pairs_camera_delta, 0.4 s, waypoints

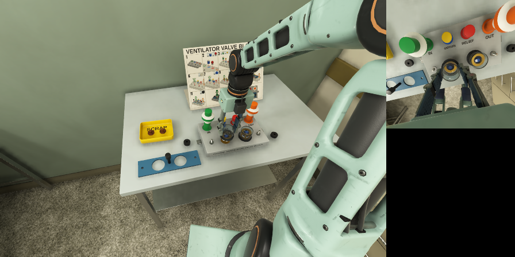R 140 2 668, 0 66 75, 97 -17 15, 49. Base. Camera 610, 0 -66 -75

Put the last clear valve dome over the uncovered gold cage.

position x=+0 y=+2 z=+2 grip=-6 | base forward=+0 left=+0 turn_left=+0.0
